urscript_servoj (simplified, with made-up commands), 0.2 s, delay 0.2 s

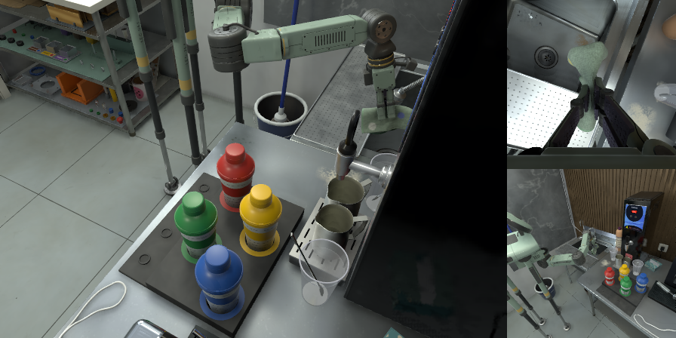R joints 57 100 -81 105 -90 81 17, 787 -20 911, 32 5 -95, 51 -85 13, 6. Torso joints 613. Base. Camera 1009 -908 1578, -42 54 -73, 79 61 0
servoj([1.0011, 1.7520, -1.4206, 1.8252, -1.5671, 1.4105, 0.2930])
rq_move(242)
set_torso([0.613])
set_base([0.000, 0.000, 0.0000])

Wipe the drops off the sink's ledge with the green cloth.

servoj([0.8598, 1.6755, -1.4476, 1.5913, -1.6782, 1.2298, 0.1395])
rq_move(246)
